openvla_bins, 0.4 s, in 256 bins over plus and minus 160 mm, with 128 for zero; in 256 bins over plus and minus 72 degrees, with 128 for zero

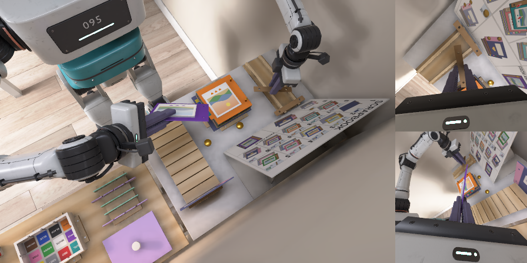R -70 -41 615, 47 -33 82, -1 93 37, 5. L 275 -158 889, -3 33 94, 0 94 -33, 19. Base. Camera 859, 4 -33 -94

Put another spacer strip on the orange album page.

141 143 153 171 132 163 0 69 120 118 125 149 188 18 128 128 128
